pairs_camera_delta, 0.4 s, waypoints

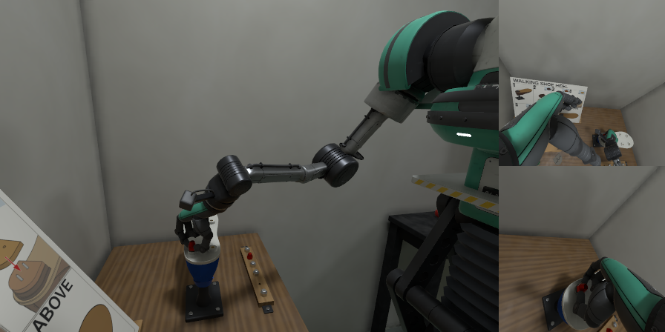R -130 194 558, -3 97 23, -82 -15 55, 5, tips 18 33 106, 18 60 108, 7 45 63, -10 42 56, -22 41 51. L -33 -203 185, -15 48 86, 86 -37 35, 96, tips 15 12 123, 21 -106 124, 4 -106 125, -13 -107 122, -28 -104 102. Base. Camera 494, 2 -97 -24

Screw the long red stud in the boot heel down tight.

R: position x=+1 y=+1 z=-1 rotation rx=-0.5 ry=+35.7 rz=+8.6 grip=-5 thumb thumb_x=+1 thumb_y=+4 thumb_z=-2 index index_x=+1 index_y=-6 index_z=-3 middle middle_x=+0 middle_y=+0 middle_z=+0 ring ring_x=-1 ring_y=+2 ring_z=-1 little little_x=+0 little_y=+1 little_z=+0 | L: position x=-1 y=+0 z=+0 | base forward=+0 left=+0 turn_left=+0.0
